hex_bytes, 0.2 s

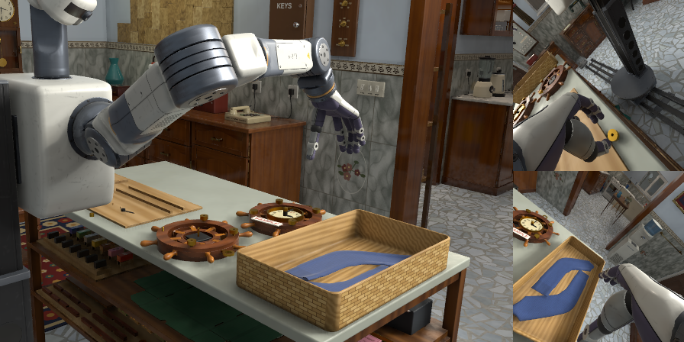R 160 245 1146, 0 100 0, 71 0 70, 96, tips 15 -12 123, 21 106 124, 4 106 125, -13 107 122, -28 104 102. L -580 537 1761, 1 100 0, -49 0 87, 36, tips 15 -21 124, 23 -72 125, 7 -73 125, -10 -40 66, -21 -39 60. Base. Camera 599, 1 25 97, 100 -3 0

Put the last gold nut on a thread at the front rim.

800800800800800800000800800800800800800800800800800800800800800800812814889800800800A15800800800800800800800800800800800800800800800800800800
